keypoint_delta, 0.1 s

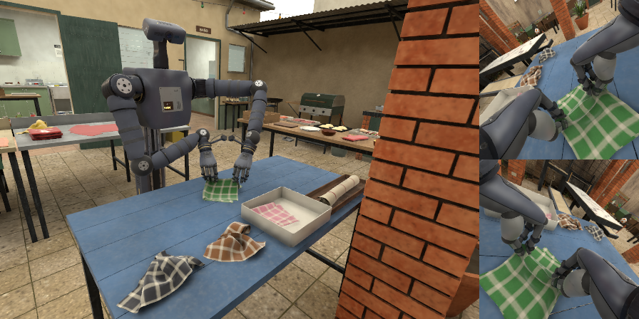R -98 461 1056, 17 99 -1, 23 -5 -97, 0, tips 16 41 124, 22 53 126, 5 51 125, -12 46 119, -28 49 109. L 3 461 1054, -16 99 -1, 27 5 96, 0, tips 18 -37 124, 22 -52 126, 7 -47 124, -13 -46 121, -27 -49 109. Base. Camera 529, 1 32 95, 100 -4 0

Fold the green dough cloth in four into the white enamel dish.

R500500500t504539477i497475487m500490495r500500500l500501500 L500500500t503462479i496526487m498509495r500500500l500500500 B500500500
